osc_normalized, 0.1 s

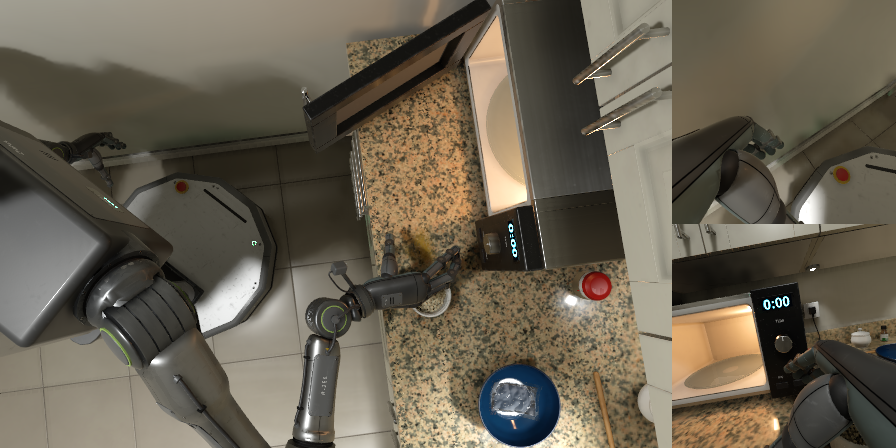R 425 -546 1008, 79 10 -61, 37 -87 33, 114, tips 18 -13 147, 25 124 148, 5 125 149, -15 125 145, -33 123 122. L 124 292 489, -13 -47 -87, -76 -51 39, 114, tips 18 13 147, 25 -124 148, 5 -125 149, -15 -125 145, -33 -123 122. Camera 286 -434 2098, 6 5 -100, 61 -79 0

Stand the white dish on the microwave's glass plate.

[-0.107, -0.064, 0.017, 0.029, -0.064, -0.097, -1.00, 0.000, 0.000, 0.000, 0.000, 0.000, 0.000, 0.000, 0.000, 0.000, 0.000, 0.000, 0.000, 0.000, 0.000, 0.000, 0.000, 0.000, 0.000, 0.000, 0.000, 0.000, -1.00, 0.000, 0.000, 0.000, 0.000, 0.000, 0.000, 0.000, 0.000, 0.000, 0.000, 0.000, 0.000, 0.000, 0.000, 0.000]
